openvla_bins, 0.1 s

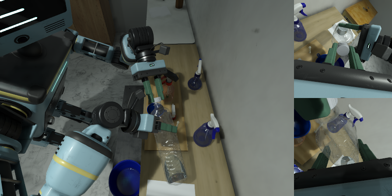R 62 105 516, 81 28 52, 57 -14 -81, 68. L 31 0 512, 25 97 0, -85 22 -48, 30. Base. Camera 720, -5 -58 -81

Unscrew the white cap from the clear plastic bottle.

128 128 128 128 128 128 146 128 128 128 118 90 127 0 128 128 128
